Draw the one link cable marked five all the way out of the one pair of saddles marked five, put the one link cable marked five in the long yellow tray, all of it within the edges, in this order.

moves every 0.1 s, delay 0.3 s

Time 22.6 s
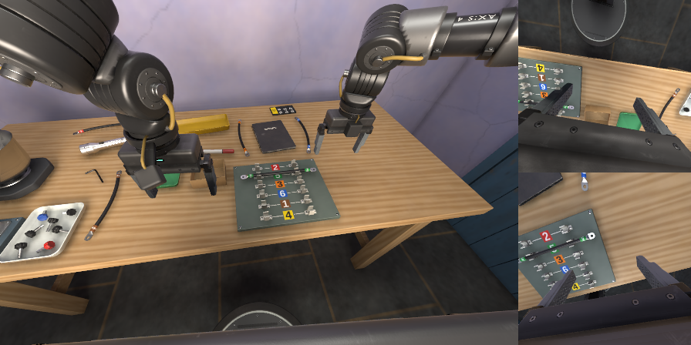C549 R556597356500600500600500506110e600513316 L459579305500600500400500494110e398498301

hold
B504500500
B514500500
B528500500
B541500500
B551500500
B557500500
B561500500
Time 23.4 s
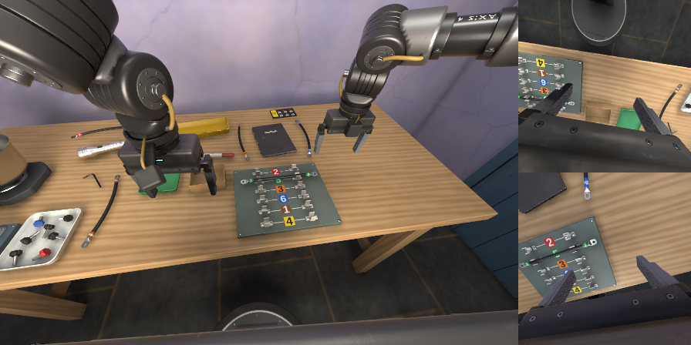C549 R556596356500600500600500506110e600513317 L459579306500600501400500494110e398498302

B560500500
B555500500
B549500500
B539500500
B525500500
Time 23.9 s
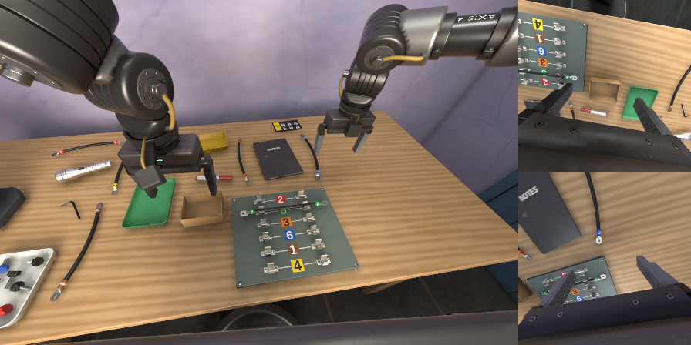C549 R556597356500600500600500506110e600513315 L459579305500600500400500494110e398498300

B511500500
hold
hold
hold
hold
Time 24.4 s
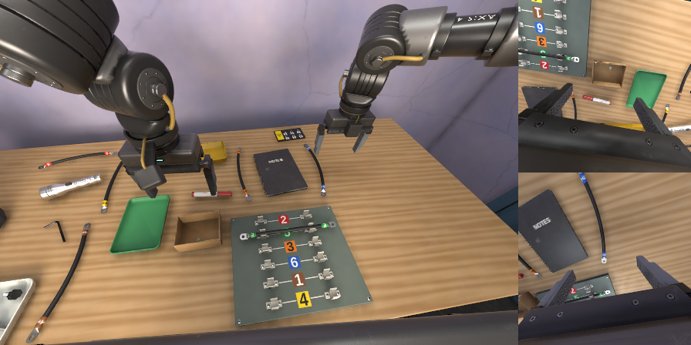C549 R556597356500600499600500506110e600513315 L459579305500600500400500494110e398498300

hold
R500500500
hold
hold
hold
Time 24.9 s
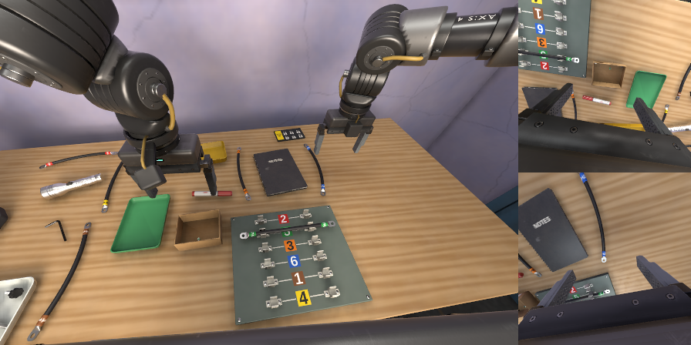C549 R556597356500600500600500506110e600513315 L459579305500600500400500494110e398498300

hold
L512504501500491500460e513492500
L525507500500482500460e527490504
L536510501500474500460e538495511
L541512501500471500460
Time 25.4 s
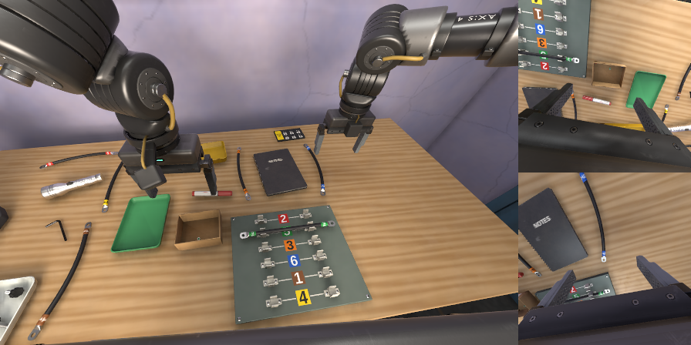C549 R556597356500600500600500506110e600513315 L461580305500600500400500491109e400498301

L544514502500468500466
L543514502500468500500
L542514501500468499500
L543515501501468499500
L543516501501468500500
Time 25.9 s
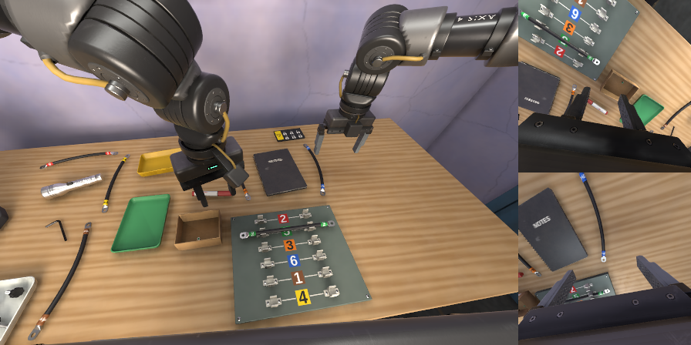C549 R556597356500600500600500506110e600513315 L480586306499600499417499444046e421498308

L542516502500468500500
L542517502500468499500
L541519501500468499500
L539521501501468500500
L537523501501469500500
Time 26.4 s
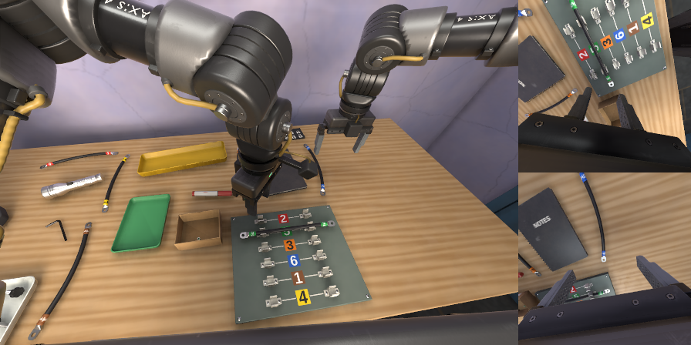C549 R556597356500600500600500506110e600513316 L502594307500600499460499409046e443506313

L530524501501472500500
L521523501500477499500
L510515500500487499500
L503506500
L500500500501499500500
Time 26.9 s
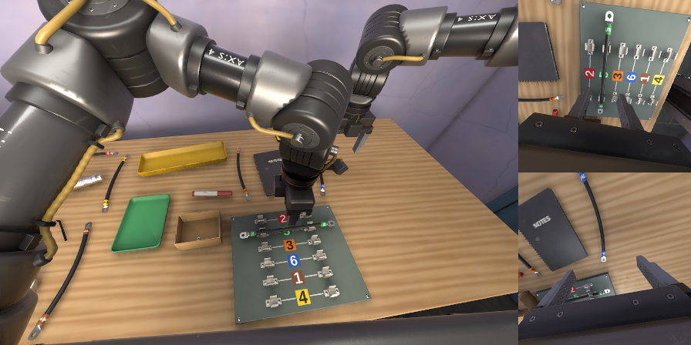C549 R556597356500600500600500506110e600513316 L518605307499600500508500400046e460517314

hold
hold
hold
L499510501500500500496
L499521501500500500491
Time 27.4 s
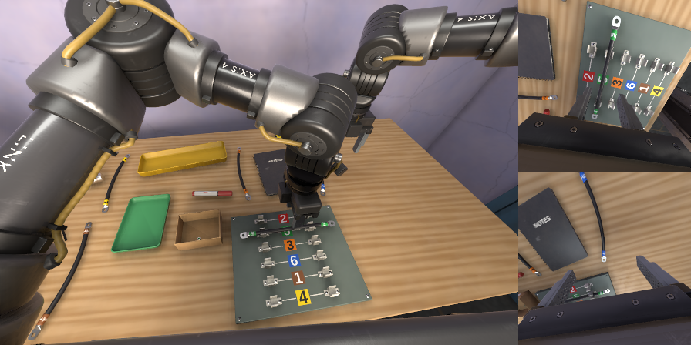C549 R556597356500600500600500506110e600513316 L519607307500600500513500401046e462518314

L499532501e503519506
L499536501500499500496e504522506
L500536501
L500533500500499499496
L500526500500500499500
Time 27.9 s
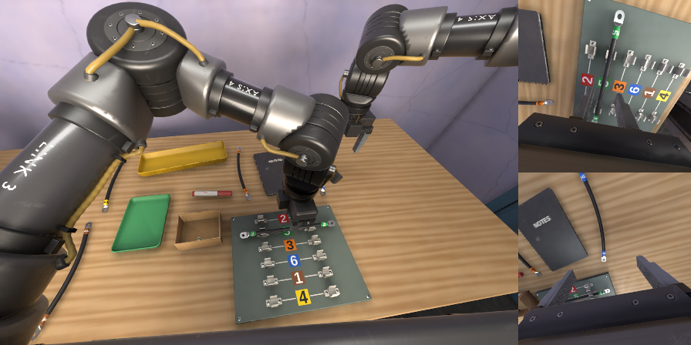C549 R556597356500600500600500506110e600513316 L519618308499600500514500401033e463525316

L499519500
L500510500
hold
hold
L500500500500500500471
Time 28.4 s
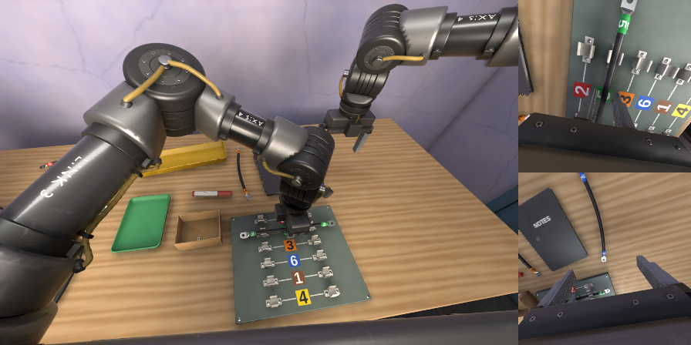C549 R556597356500600500600500506110e600513316 L519629308500600500514500401029e465534318

hold
hold
hold
hold
hold
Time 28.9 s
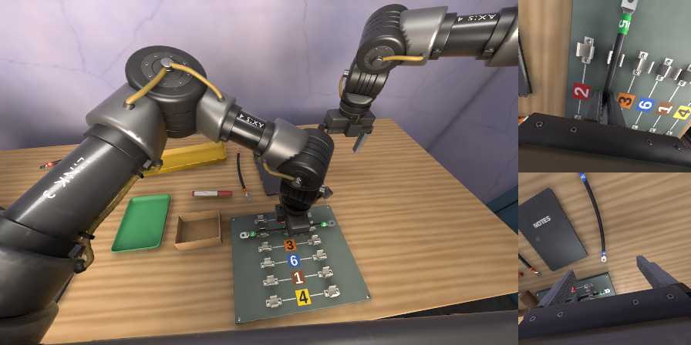C549 R556597356500600500600500506110e600513316 L519630308500600500514500401010e465534318

L500492499
L500484499
L500474500
L499469500
L499468500
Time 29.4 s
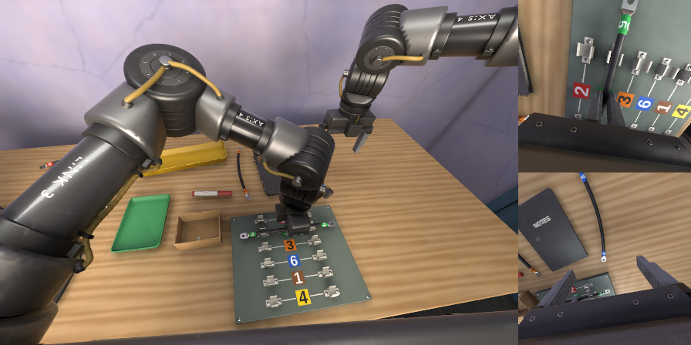C549 R556597356500600500600500506110e600513315 L519627308500600500514500401010e464532317

L500473499
L500483500
hold
hold
hold
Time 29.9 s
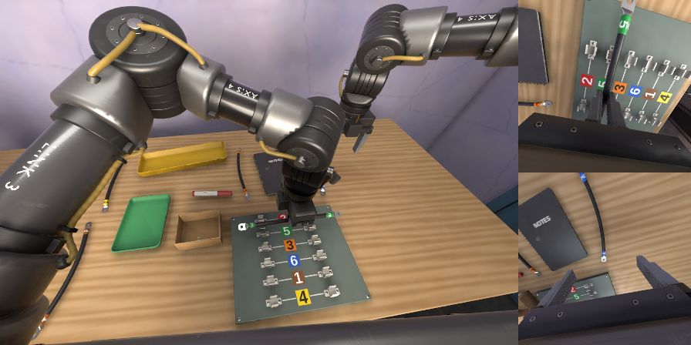C549 R556597356500600500600500506110e600513316 L519614308500600500514500401010e462523316

hold
hold
hold
L491498507
L480497516500499500500
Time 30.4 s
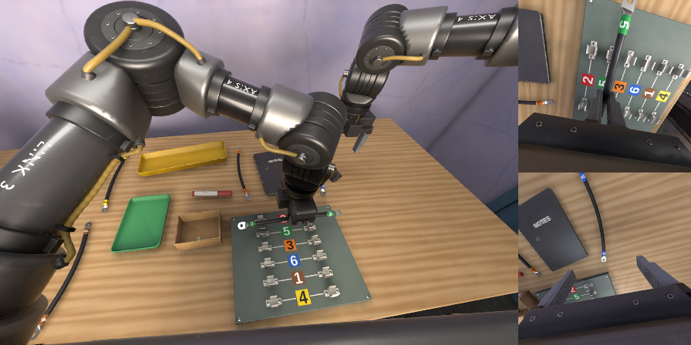C549 R556597356500600500600500506110e600513316 L519613308500600500514500401010e462522316

L468497525
L462497530500499500500
L458497534500498500500
L456497535
L456498536500498500500
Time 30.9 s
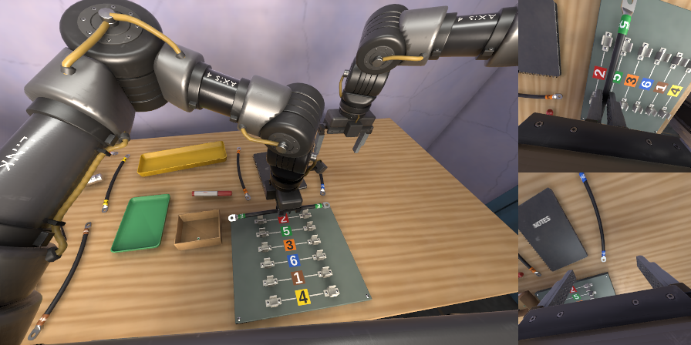C549 R556597356500600500600500506110e600513316 L508612317500600500515500401010e451521318

L456498535
L456499536500498500500e465496499
L455499536
L456499536501498501500
L456499535501498501500
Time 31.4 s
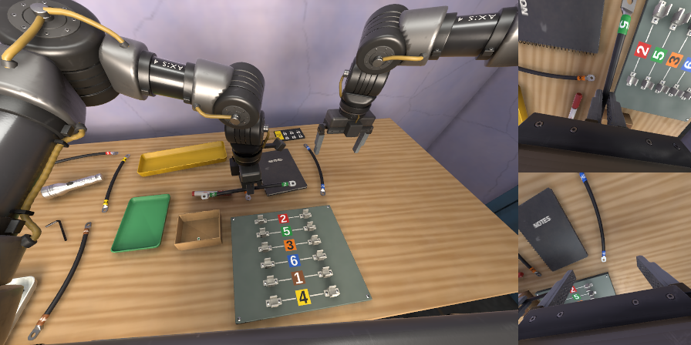C549 R556597356500600500600500506110e600513315 L487612334500600499518499402010e431520320

L456499535500498500500
L456499536500498500500
L456500536
L456500536501498500500
L456501536501498500500
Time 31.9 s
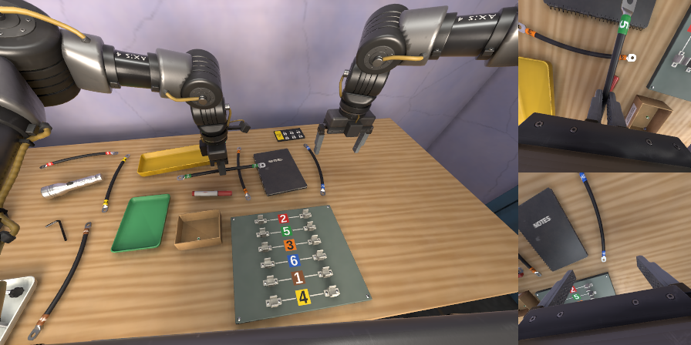C549 R556597356500600500600500506110e600513316 L464611352500600499521499402010e417521319

L456502535
L456504535500498501500
L456506535
L459509534501498500500
L462511532
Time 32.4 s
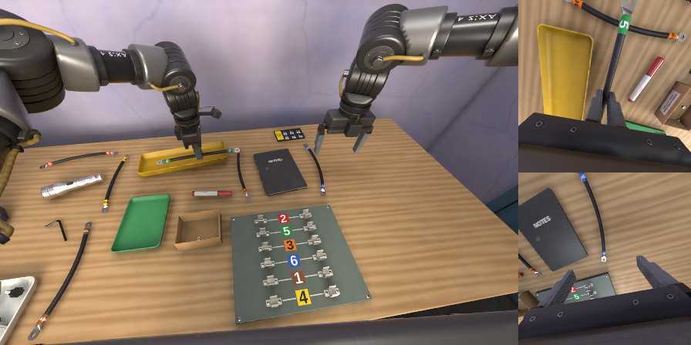C549 R556596356500600500600500506110e600513316 L442613370500600499524499403010e413524319

L469513525
L477513518500500501500e515525508
L488509510
hold
hold
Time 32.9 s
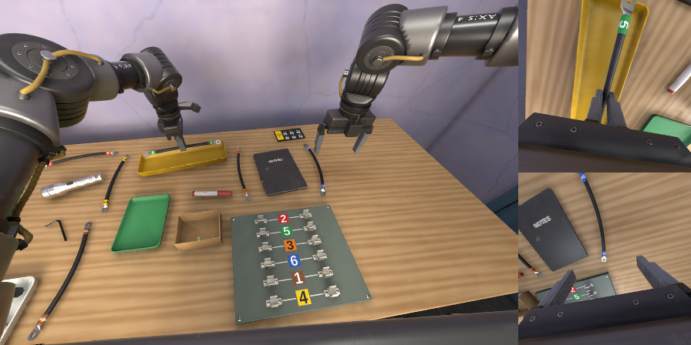C549 R556597356500600500600500506110e600513315 L425618384500600500526500403010e418534322

hold
hold
hold
hold
hold
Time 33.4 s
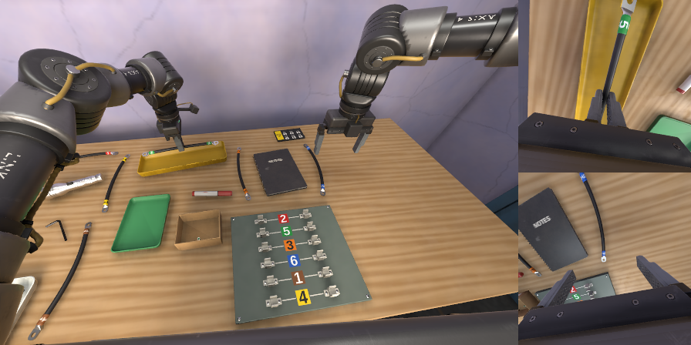C549 R556597356500600500600500506110e600513316 L424619385500600500526500403010e420536323

L499509498
L497519497
L497526498e495519502
L498526500e497521503
L500523500
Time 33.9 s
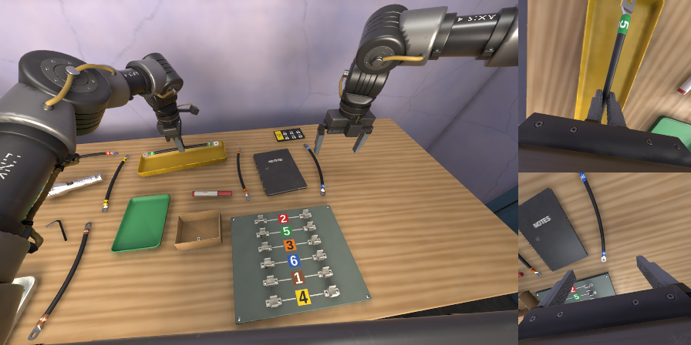C549 R556597356500600500600500506110e600513316 L423623385500600499526500403010e418538323

L501517500
L501508500
L500503499
hold
hold
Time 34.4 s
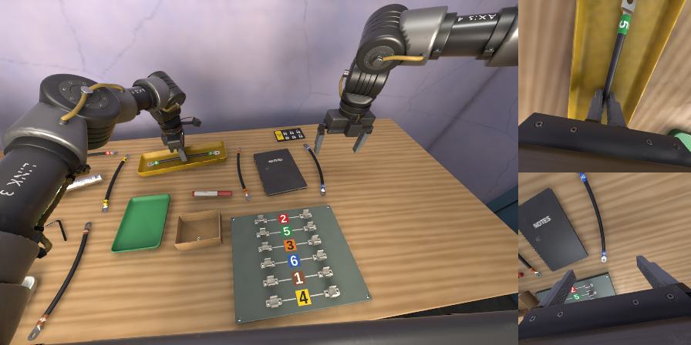C549 R556597356500600500600500506110e600513315 L423633385500600499526500403010e418546324

hold
L500499500500501500510
hold
hold
hold
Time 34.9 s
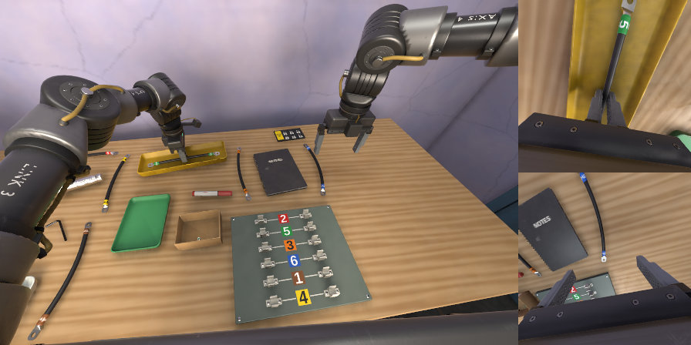C549 R556597356500600500600500506110e600513316 L423633385500600500526500403010e418546324

L501492500
L501477500
L500460500500499500535
L499449499
L500448499500500500500
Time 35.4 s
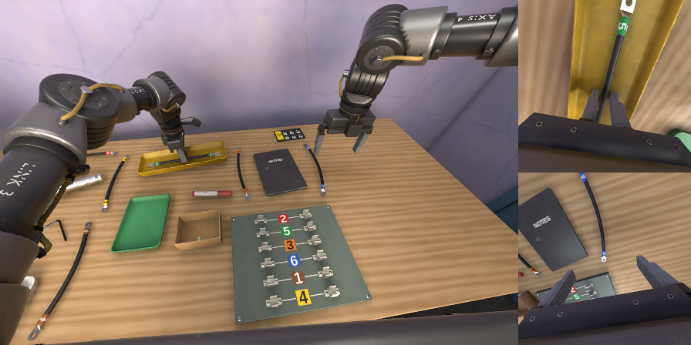C549 R556597356500600500600500506110e600513315 L423629385500600500525500403020e418543324

L501453499
L500467500
L499483500
hold
hold
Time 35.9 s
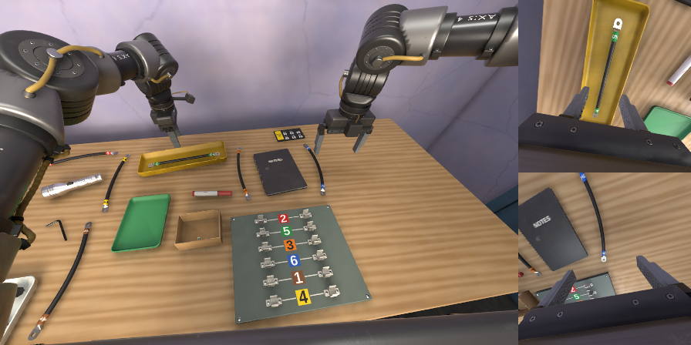C549 R556597356500600500600500506110e600513316 L423608385500600500526500403055e419531322

hold
hold
hold
hold
hold
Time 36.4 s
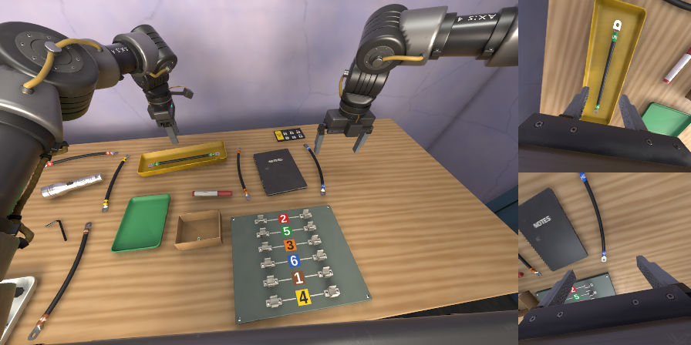C549 R556597356500600500600500506110e600513316 L423605385500600500526500403055e420528322

hold
hold
hold
hold
hold
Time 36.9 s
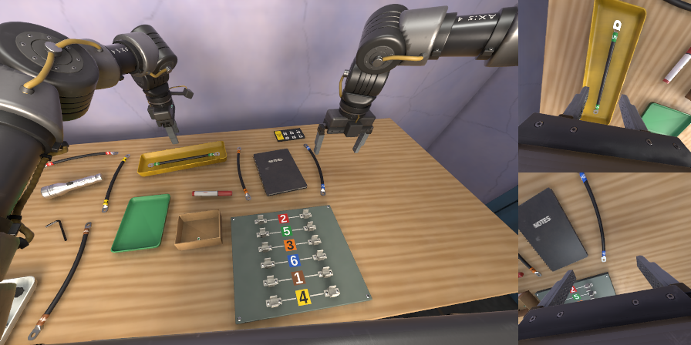C549 R556597356500600500600500506110e600513316 L423605385500600500526500403055e420528322

done
